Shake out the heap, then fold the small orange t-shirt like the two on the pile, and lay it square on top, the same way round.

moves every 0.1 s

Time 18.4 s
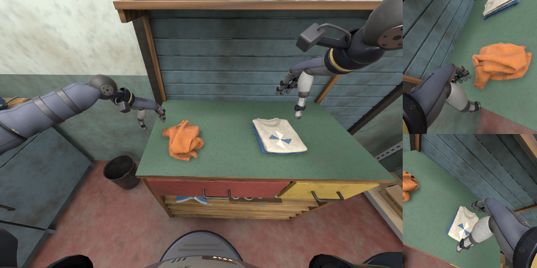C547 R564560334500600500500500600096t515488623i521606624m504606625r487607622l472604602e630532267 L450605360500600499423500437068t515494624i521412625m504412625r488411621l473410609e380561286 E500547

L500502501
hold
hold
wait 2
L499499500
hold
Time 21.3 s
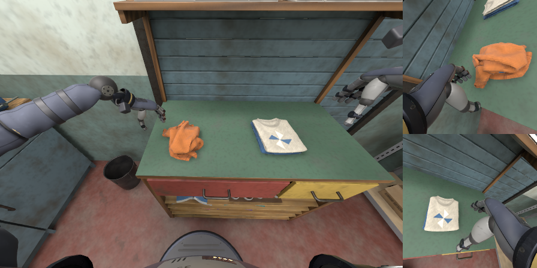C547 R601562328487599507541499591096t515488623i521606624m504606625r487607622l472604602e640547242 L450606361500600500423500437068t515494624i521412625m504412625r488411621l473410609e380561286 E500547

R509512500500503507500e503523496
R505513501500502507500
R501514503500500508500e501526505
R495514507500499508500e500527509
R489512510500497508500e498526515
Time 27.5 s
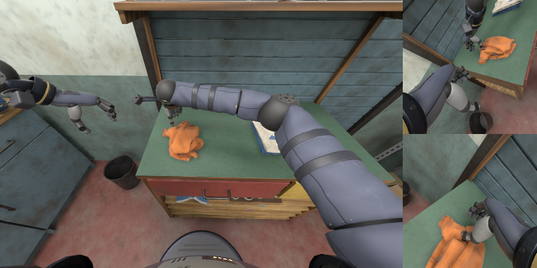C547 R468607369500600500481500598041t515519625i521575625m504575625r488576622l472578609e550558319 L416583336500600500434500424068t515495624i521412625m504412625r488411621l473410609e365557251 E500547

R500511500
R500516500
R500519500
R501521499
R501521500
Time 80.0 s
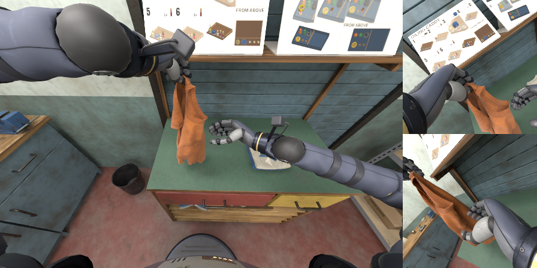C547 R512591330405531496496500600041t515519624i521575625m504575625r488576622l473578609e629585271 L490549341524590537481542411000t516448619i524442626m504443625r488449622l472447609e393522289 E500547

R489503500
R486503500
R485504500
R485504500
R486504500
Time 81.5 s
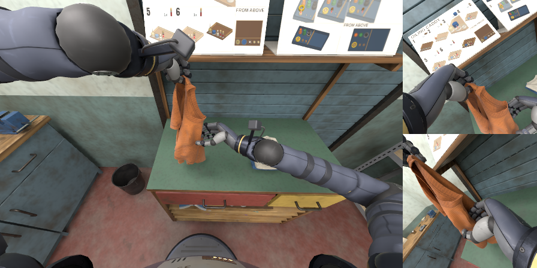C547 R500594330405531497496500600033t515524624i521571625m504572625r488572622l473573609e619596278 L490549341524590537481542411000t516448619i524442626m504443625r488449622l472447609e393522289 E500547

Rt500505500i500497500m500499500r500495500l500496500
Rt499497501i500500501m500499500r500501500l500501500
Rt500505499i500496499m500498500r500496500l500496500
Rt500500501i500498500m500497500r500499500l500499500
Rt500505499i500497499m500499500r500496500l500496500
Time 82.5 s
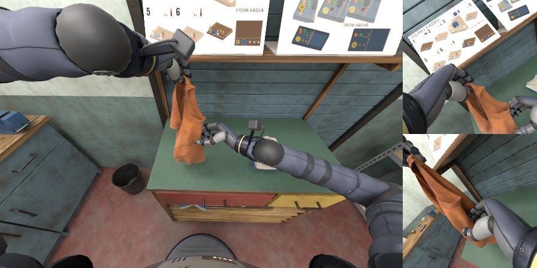C547 R500594330405531497496500600022t515529624i521565625m504566625r488565622l472567610e619596278 L490549341524590537481542411000t516448619i524442626m504443625r488449622l472447609e393522289 E500547

Rt500503499i500499500m500499500l500496500
Rt501514496i500493498m500496499
Rt503524489i499487495m500492497r500498500l500498500
Rt504530485i499483493m500490496
Rt503524487i499486494m500492497r500498500l500498500
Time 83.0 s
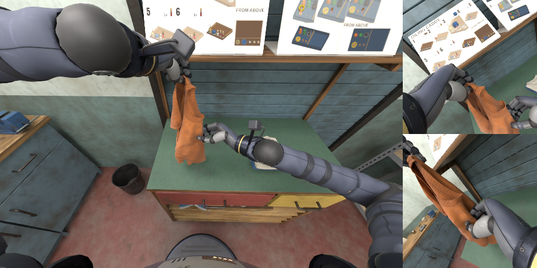C547 R500594330405531497496500600000t516545620i521559623m504559623r488560622l472562610e619596278 L490549341524590537481542411000t516448619i524442626m504443625r488449622l472447609e393522289 E500547

Ri499484494r500498500l500498500
Rt503523487i499483493m500494498r500497500l500497500
Rt503523487i500481493
Rt504524487m501494499r500498500l500498500
Ri500480492m501494498r500498500l500498500
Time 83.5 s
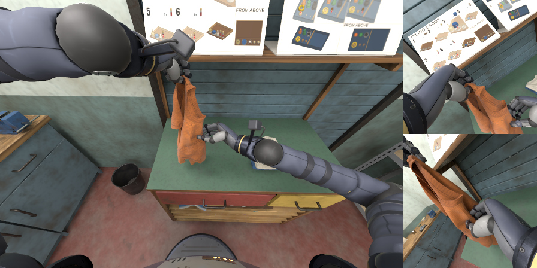C547 R500594330405531497496500600000t517547620i521560625m504556623r488557622l472559610e619596278 L490549341524590537481542411000t516448619i524442626m504443625r488449622l472447609e393522289 E500547

Rt503524486i499479492m501493498r500498500l500498500
Rt503525485i500478491r500498500l500498500
hold
Rt503526485m500493497r500498500l500498500
Ri493481492m500492497
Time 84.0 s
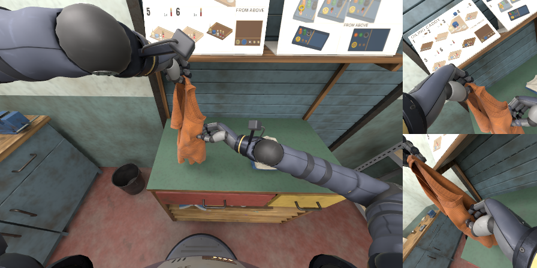C547 R500594330405531497496500600000t517550619i528556624m505555624r488554622l472556610e619596278 L490549341524590537481542411000t516448619i524442626m504443625r488449622l472447609e393522289 E500547

hold
Rm500491496r500499500l501499500
Rt503524485i492481491r500498500l500499500
Rt503525485
Ri492481492m501491496l500499500
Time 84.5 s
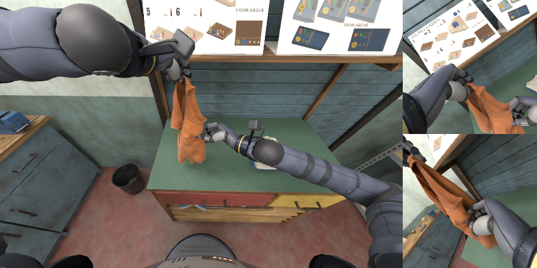C547 R500594330405531497496500600000t516551619i530554624m503555624r488551622l472554610e619596278 L490549341524590537481542411000t516448619i524442626m504443625r488449622l472447609e393522289 E500547

hold
Rm501490496l500499500
Rt504524485r500499500l500499500
hold
Ri490483492l500499500
Rt504524485
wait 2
Ri491482491m502489495
hold
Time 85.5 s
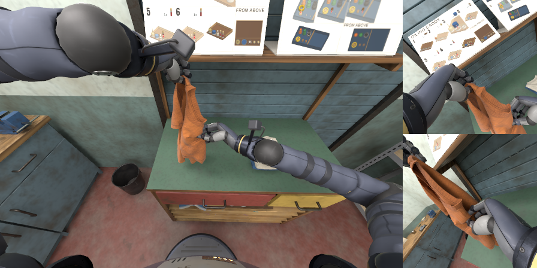C547 R500594330405531497496500600000t516552619i528555625m504555625r488550622l472552610e619596278 L490549341524590537481542411000t516448619i524442626m504443625r488449622l472447609e393522289 E500547

hold
Ri492481491
hold
hold
Ri497478490
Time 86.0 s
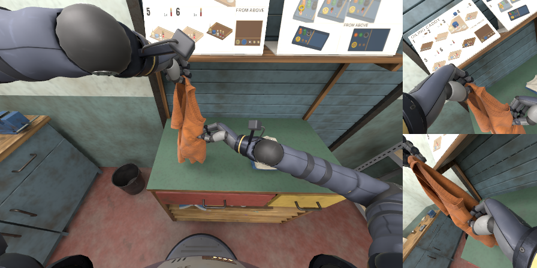C547 R500594330405531497496500600000t513553619i522557626m503558626r488550622l472552610e619596278 L490549341524590537481542411000t516448619i524442626m504443625r488449622l472447609e393522289 E500547

hold
hold
hold
hold
hold
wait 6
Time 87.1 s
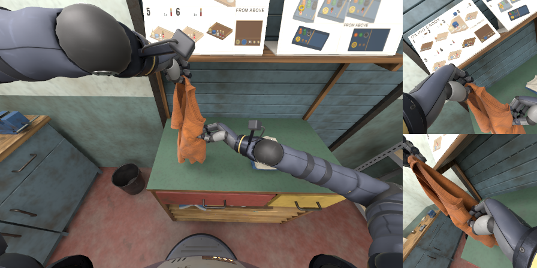C547 R500594330405531497496500600000t514553619i524556626m504558627r488550622l472552610e619596278 L490549341524590537481542411000t516448619i524442626m504443625r488449622l472447609e393522289 E500547

R503497500501501498500 L498500499
R507493500502502495500 L496500499500500499500
R510491500502502493500 L495500498500499498500
R512489500502502492500 L495500498499499498500e496499495
R514488501502503491500 L494501498499499498500
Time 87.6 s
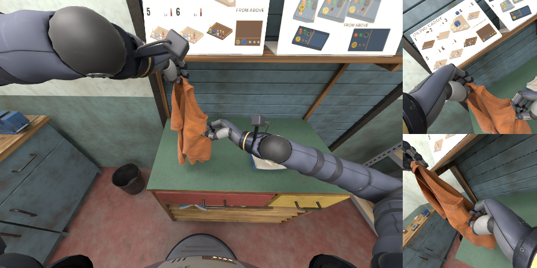C547 R504591331408540500499497600000t514553619i524556626m504558627r488550622l472552610e622590278 L488550340525589537483542411000t516448619i524442626m504443625r488449622l472447609e391523287 E500547

R515487500503504490500 L493501498
R515486500503504489500 L492501498500498498500
R514485501503503489500e507476504 L492500498499498498500
R514484501504503489500 L492501498499499498500
R513484501504503488500 L493501498500499498500
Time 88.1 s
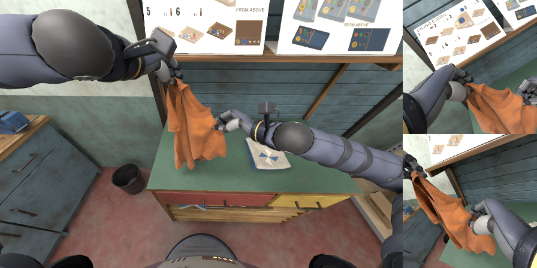C547 R513583331419557509505491599000t514553619i524556626m504558627r488550622l472552610e626578280 L484550339528589537486541410000t516448619i524442626m504443625r488449622l472447609e387525284 E500547

R511484501503503489500 L493501497500499498500
R509484501504502489500 L493501497499499498500
R507483501505501489500 L493501497499499498500
R505482501505501489500 L494502497499499498500
R504480501505502489500 L494502497499499498500
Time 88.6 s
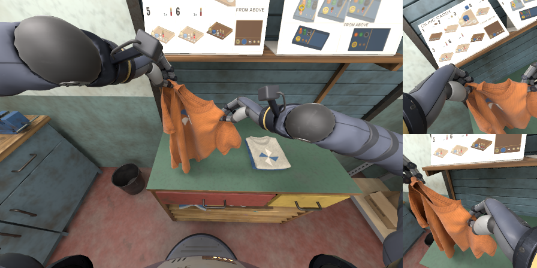C547 R518575332433572518506481598000t514553619i524557626m504558627r488550622l472552610e625569284 L480551338530588536490541409000t516448619i524442626m504443625r488449622l472447609e384527281 E500547

R504477501506502488500 L493502497500499498500
R504476501506501488500 L493502497500499498500
R503476500507501488500 L493502496499499498500
R503476500507501488500e490477513 L494502496499499498500
R503477500506501489500e490477510 L494502497500499498500
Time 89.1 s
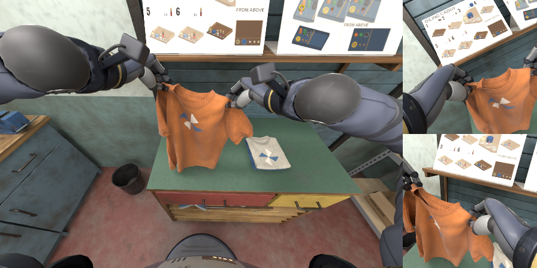C547 R521563333451582529503468595000t514553619i524557626m504558627r488550622l472552610e620559291 L477552336533587536493540409000t516448619i524442626m504443625r488449622l472447609e380530278 E500547

R502480500506501490500e491481509 L494502497500499498500
R502482500505501491500e492483507 L495502497
R501485500504501493500 L496501498500500499500
R502481501505501495500 L497493499501499498500
R501444504511504498500 L499450503509497497500e503483494
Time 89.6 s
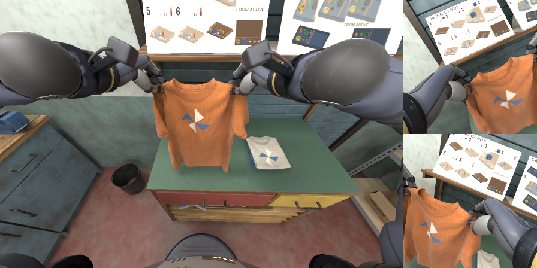C547 R523552334465585538499459591000t514553619i524557626m504558627r488550622l472552610e616550295 L475552335535586537496541409000t516448619i525442626m504443625r488449622l472447609e378532275 E500547

R501411506516506501500 L500413506516495497500e510469494
R500435502512504502500 L500435501511496498500
R500486499503500501500 L500486498502499500500
R500550499489496499500 L501550499489504502500
R500592499479493497500e516541495 L500592499480507504500e490529505
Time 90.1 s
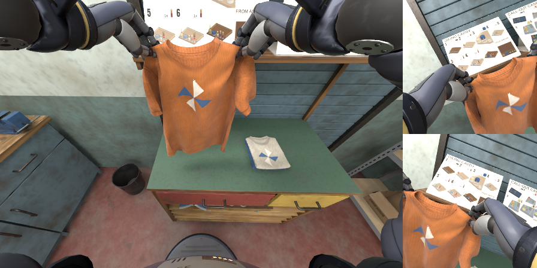C547 R523536336465582546502452587000t514554619i524557626m504558627r488550622l472552610e613543297 L474537337536582545499548412000t515448619i525442626m504443625r488449622l472447609e380527276 E500547

R500570499485495498500e512529494 L500570499485505503500e494520503
R500515498497499499500 L500515498496501500500
R500448499511504501500 L500449499511496498500
R500407501520507503500 L499407501521493496500e510471494
R500432500515505502500 L499431501515495497500
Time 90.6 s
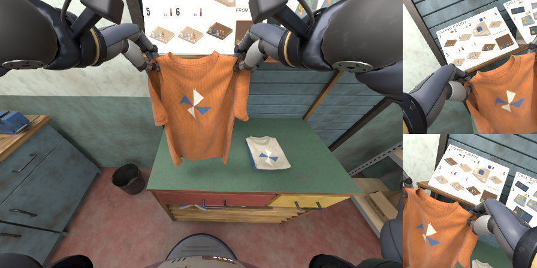C547 R523533336466580549503449586000t514554619i524557626m504559627r488550622l472552610e612541297 L474533337536580547500551414000t515448619i525442626m504443625r488449622l472447609e380526274 E500547

R500486500504501501500 L500485501503499499500
R500551502489496499500e509522497 L501551501489504502500
R500592500479493497500e517540494 L501592499480507504500
R500568497485495497500 L500569497485505503500
R500523496 L499523497
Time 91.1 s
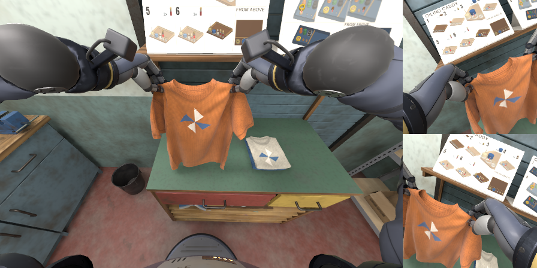C547 R523554334466588533497464593000t514554619i524557626m504559627r488550622l472552610e616550294 L475554335535588532494536407000t515448619i525442626m504443625r488449622l472447609e378532275 E500547

R500499495502501500500 L499499496502499500500
R500494496505502501500 L500495496505498499500
L500496499
hold
hold
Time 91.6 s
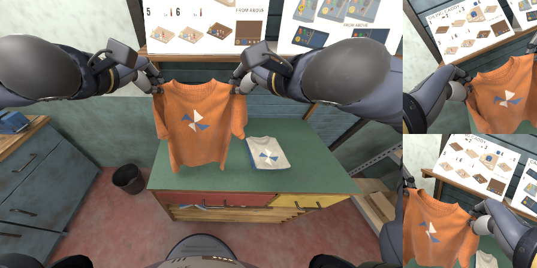C547 R523553334465586538499460591000t514554619i524557626m504559627r488550622l472552610e616550295 L474553335536586536496540408000t515448619i525442626m504443625r488449622l472447609e378533275 E500547

hold
hold
hold
hold
R501500501
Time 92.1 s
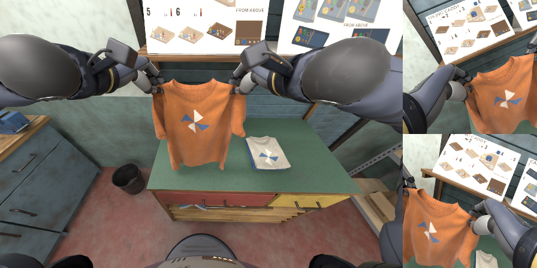C547 R523553334466586538499460591000t514554619i524557626m504559627r488550622l472552610e616550295 L474553335536586536496540408000t515448619i525442626m504443625r488449622l472447609e378533276 E500547

R501500501
hold
hold
hold
hold
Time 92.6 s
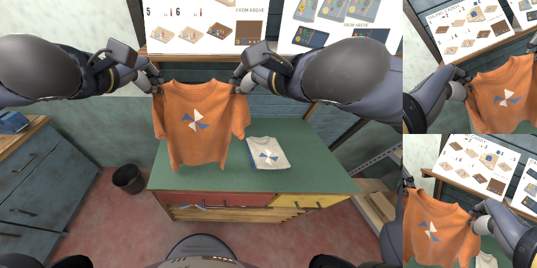C547 R523553334466586538499460591000t514554619i524557626m504559627r488550622l472552610e616550295 L474553335536586536496540408000t515448619i525442626m504443625r488449622l472447609e378533275 E500547

hold
hold
hold
hold
hold
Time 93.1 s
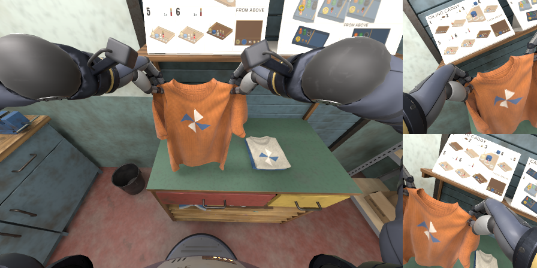C547 R523553334466586538499460592000t514554619i524557626m504559627r488550622l472552610e616550295 L474553335536586536496540408000t515448619i525442626m504443625r488449622l472447609e378533275 E500547

hold
hold
hold
hold
hold
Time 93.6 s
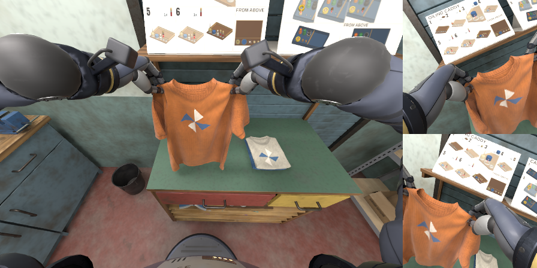C547 R523553334466586538499460592000t514554619i524557626m504559627r488550622l472552610e616550295 L474553335536586536496540408000t515448619i525442626m504443625r488449622l472447609e378533275 E500547

hold
hold
hold
hold
hold
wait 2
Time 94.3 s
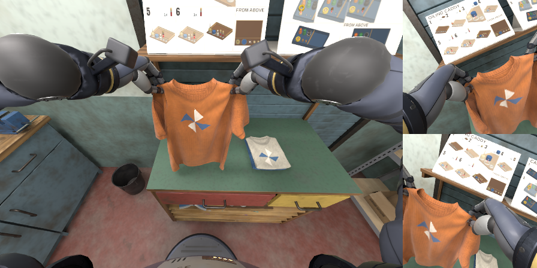C547 R523553334466586538499460592000t514554619i524557626m504559627r488550622l472552610e616550295 L474553335536586536496540408000t515448619i525442626m504443625r488449622l472447609e378533275 E500547

hold
hold
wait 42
R500500529502497500500 L501500528502503500500
R500500556504493501500 L502500556504507499500e507507515
R502502561503492501500 L501502561503508499500
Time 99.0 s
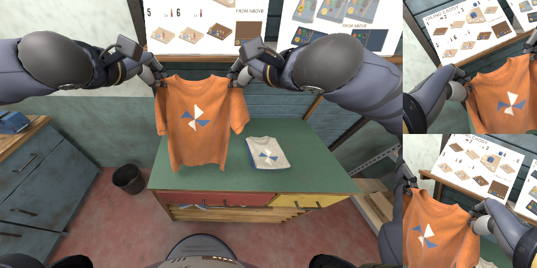C547 R523553346463585538494457590000t514554619i524557626m504559627r488550622l472552610e617554296 L475553347538585537491543410000t515448619i525442626m503443625r488449622l472447609e379534280 E500547

R503501549502492501500 L500502548502508499500
R501499517500493500500 L500500517500507500500
R499498481497493499500e507494492 L499498481497507501500
R498498432487490496500 L498497432487510505500
R497500397478488492500 L499500397478512509500e485489467
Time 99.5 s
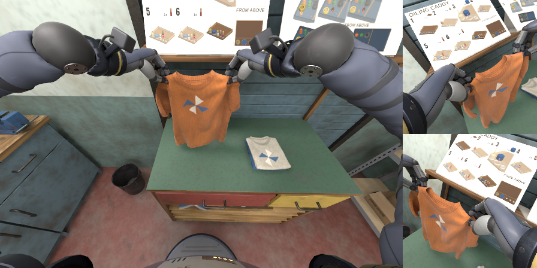C547 R523554344460588524479466592000t514554619i524557626m504559627r488550622l472552610e619554292 L475554345540589523476534409000t515448619i525442626m503443625r488449622l472447609e378535276 E500547

R498501407479490491500 L500501406479510509500e490489474
R499502442484493493500 L500502441484507507500e497492488
R500508496496498499500 L500509496495502502500
R501514545508503504500 L501514545508497496500
R502511591518507508500e500527504 L502511591519493491500e507514523
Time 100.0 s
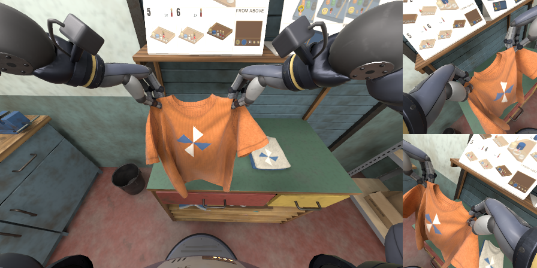C547 R523557326464593508471481594000t514554619i524557626m504559627r488550622l472552610e621551291 L475557327536593507468519407000t515448619i525442626m503442625r488449622l472447609e375534272 E500547

R503502614525509510500e492528511 L501503614525491489500e515514534
R503489582520507507500 L500489582520493492500e514507526
R502487535511504504500 L499486535511496496500
R500535507505502501500 L498535507504498499500
R499598499500500500500e509548485 L499598498500500500500
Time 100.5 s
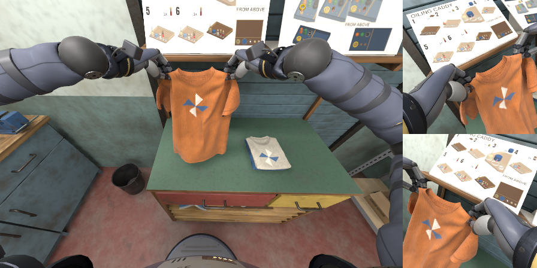C547 R523561361458583536483454587000t514554619i524557626m504559627r488550622l472552610e618562294 L475561361543584534480546413000t515448619i525442626m503443625r488449622l472447609e380541283 E500547

R500631504497499499500e507559480 L501631503497502501500e499561511
R500635508495498499500e499560481 L501636509495502502500e506565512
R499625491494499498500e496556478 L501625491494501502500e506566503
R498608462494501498500e497552471 L499607461495499502500e501563488
R498580448496503498500e499542469 L498579448496497502500e498550480
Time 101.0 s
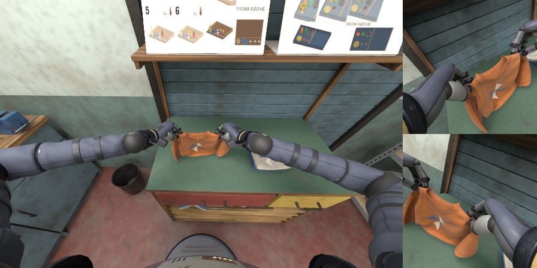C547 R523630353459587526480463591000t514554619i524557626m504559627r488550622l472552610e619593279 L475630354541588525477537410000t515447619i525442626m503442625r488449622l472447609e380575282 E500547

R498554452497503498500 L499554452496496502500e499535482
R499537460496503498500 L500538460496497502500e499522485
R500529463495504498500 L500529464496497502500e498516486
R499521464495503499500 L500521464496498502500e497511488
R499514465496501499500 L500514464496499501500r500501500
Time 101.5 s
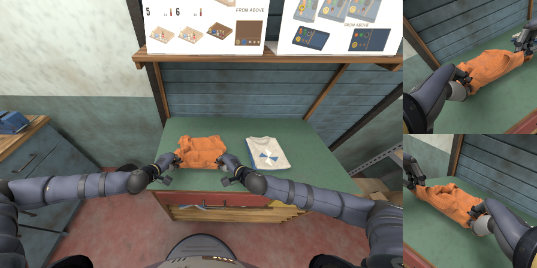C547 R522651331463590522485471594000t514554619i524557626m504559627r488550622l472552610e619605268 L475651331537591521481529406000t515448619i525443626m503442625r488449622l472447609e379588275 E500547

R499508475497500499500 L500508474497499501500
R500503490 L500503490
L500501499
hold
R500500500 L500500500
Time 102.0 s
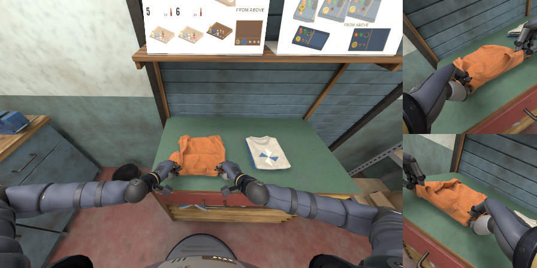C547 R522653324464591520485474595000t514554619i524557626m504559627r488550622l472552610e620606265 L475653325536591519482527405000t515447619i525443626m503442625r488449622l472447609e379590273 E500547

hold
hold
hold
hold
hold
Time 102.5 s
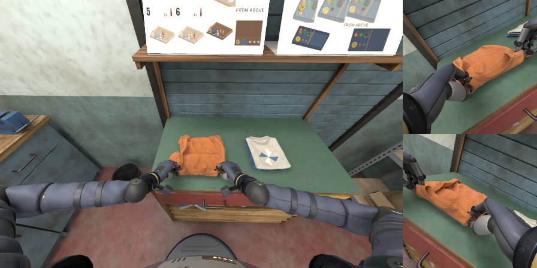C547 R522653324464591520485474595000t514554619i524557626m504559627r488550622l472552610e620606266 L475653325536591519482527405000t515447619i525443626m503442625r488450622l472447609e379590273 E500547

hold
hold
hold
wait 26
R500490503 L500490503
R500480507501500500500 L500480507500501500500
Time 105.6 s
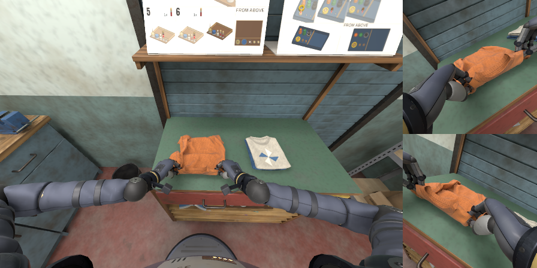C547 R522650325464591520485473595000t514554619i524557626m504559627r488550622l472552610e620605266 L475650326536591519482527405000t514447619i525443626m503442626r488450622l472447609e378589273 E500547

R501473511501499500500 L500473511501502500500
R500468513501498500500 L500468513501502499500
R500463514501498500500 L500463515501501499500e496478507
R501460515501498501500 L500460516502502500500e497474509
R501457516502498501500 L500457516502502500500
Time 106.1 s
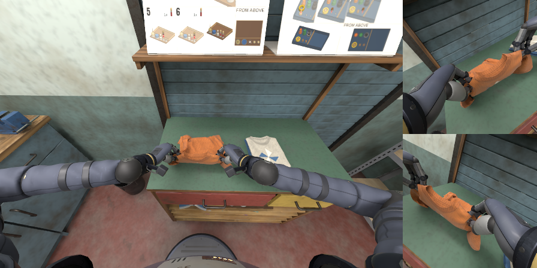C547 R523631333463590521482471594000t514554619i524557626m504559627r488550622l472552610e622597273 L475631334537591520479529407000t514447619i525444626m503442626r488450622l472447609e376578276 E500547

R501456516e503478517 L500456515501502499500
R500456515501499500500e502477517 L500456515501502499500
R500456513502498500500e501478514 L500456514502501499500
R500457512502498501500 L500458512502501500500
R501460510 L500460510501501500500
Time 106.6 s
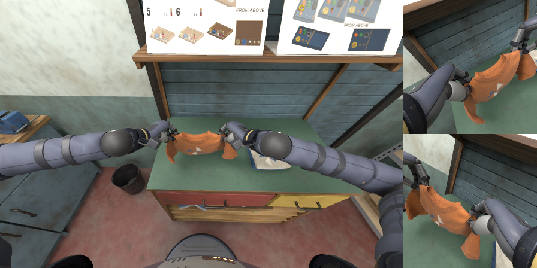C547 R523607341461589523479468592000t514554619i524557626m504559627r488550622l472552610e623585281 L475607341539590521476532408000t514447619i525444626m503442626r488450622l472447609e375566278 E500547

R501461508502500500500 L500461509501501499500
R500462507502500500500 L500462507502500499500
R500461506502500501500 L500460506502500499500
R500459506e499480510 L500459506502500500500e501479501
R500459506502500501500e499478510 L500459506502500500500
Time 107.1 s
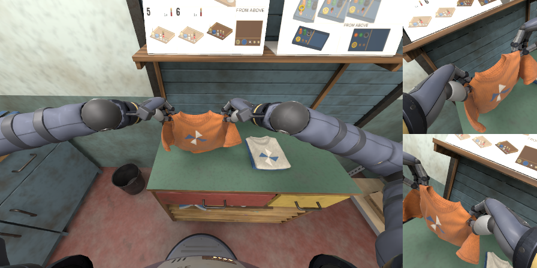C547 R523585345460588525480465591000t514554619i524557626m504559627r488550622l472552610e622576287 L475585345540588524477535409000t514447619i525444626m503442626r488450622l472447609e375556279 E500547

R501459506e496480510 L500459506502500499500
R501460505501500500500 L500460505t506477486
R500460504502499501500 L500461504502501499500
R500463504502499501500 L500463504
R500466504502500500500 L500465504502500499500
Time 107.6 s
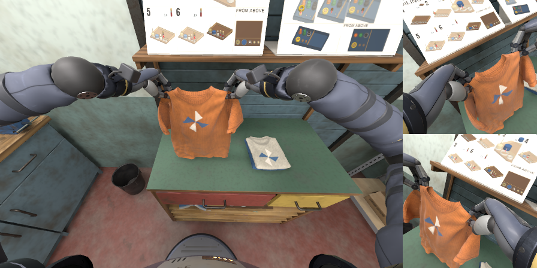C547 R523564347459587528479462590000t514554619i524557626m504559627r488550622l472552610e620566292 L475563348542587526476538411000t514447619i525443626m503441626r488450622l472447609e376547280 E500547

R500469504 L500469504
R500473503501500501500 L500473503501500500500
R500477502 L500478503501500500500e503489501
R501483502501500500500 L500483502
R500490501 L500491501
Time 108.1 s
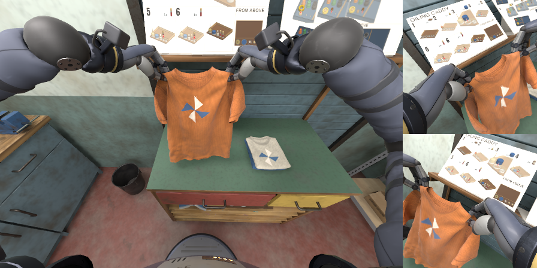C547 R523551349459586529480460589000t514554619i524557626m504559627r488550622l472552610e617560295 L475551350542586528477540411000t514447619i525443626m503441626r488450622l472447609e378541281 E500547

L500497500
R500500500
hold
hold
hold
